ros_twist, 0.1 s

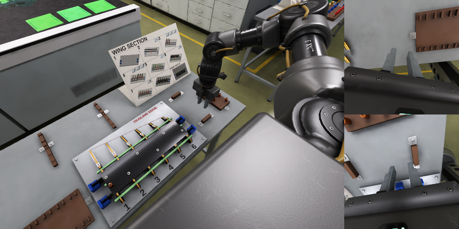R 424 -491 928, 0 0 -100, -100 -6 0, 28. L 371 448 973, 0 0 -100, -29 -96 0, 26. Base. Camera 108 -47 1519, 48 -39 -79, -63 -78 0

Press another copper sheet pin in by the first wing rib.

right_twist: {linear: {x: 0.026, y: -0.226, z: -0.009}, angular: {x: 0.00, y: 0.00, z: 0.00}}
right_gripper: {position: 0.028}
left_twist: {linear: {x: 0.000, y: 0.000, z: 0.000}, angular: {x: 0.00, y: 0.00, z: 0.00}}
left_gripper: {position: 0.026}
cmd_vel: {linear: {x: 0.000, y: 0.000}, angular: {z: 0.00}}
